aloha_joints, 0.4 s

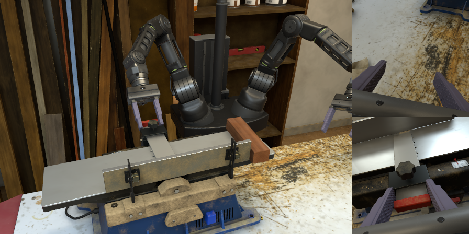R joints 10 -30 -24 124 16 33 121, 436 -443 223, 81 4 -58, 5 -100 0, 60. L joints -33 17 -58 100 50 64 57, 567 219 154, 41 -63 -66, -91 -33 -25, 91. Torso joints 536. Camera 1299 -598 730, -84 24 -48, 28 96 -1
[-0.577, 0.289, -1.012, 1.747, 0.872, 1.111, 0.987, 0.82, 0.167, -0.527, -0.420, 2.157, 0.286, 0.576, 2.111, 0.54, 0.536]

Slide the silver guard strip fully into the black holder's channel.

[-0.576, 0.290, -1.012, 1.746, 0.872, 1.112, 0.987, 0.82, 0.169, -0.531, -0.417, 2.159, 0.284, 0.575, 2.112, 0.68, 0.536]
